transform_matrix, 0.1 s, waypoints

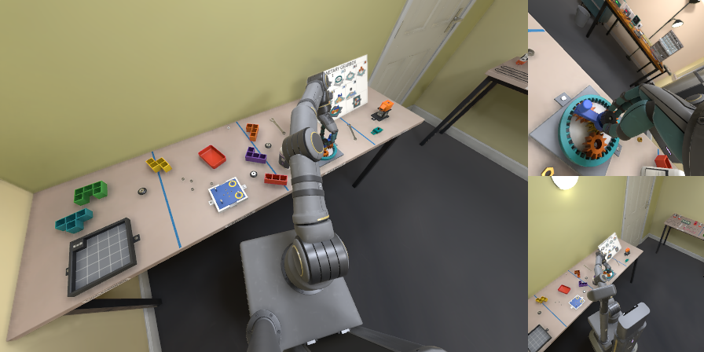R 477 -228 70, 1 0 -100, -95 -31 -1, 20, tips 11 23 104, 20 56 105, 5 55 105. Base. Camera 10 142 586, 55 -13 -82, -23 -97 0
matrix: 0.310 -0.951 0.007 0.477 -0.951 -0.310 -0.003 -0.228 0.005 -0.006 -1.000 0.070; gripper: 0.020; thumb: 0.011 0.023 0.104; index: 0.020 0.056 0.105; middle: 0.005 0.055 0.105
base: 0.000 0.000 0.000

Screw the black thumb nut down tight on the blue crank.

matrix: 0.396 -0.918 0.004 0.478 -0.918 -0.396 -0.002 -0.228 0.004 -0.003 -1.000 0.070; gripper: 0.019; thumb: 0.011 0.022 0.104
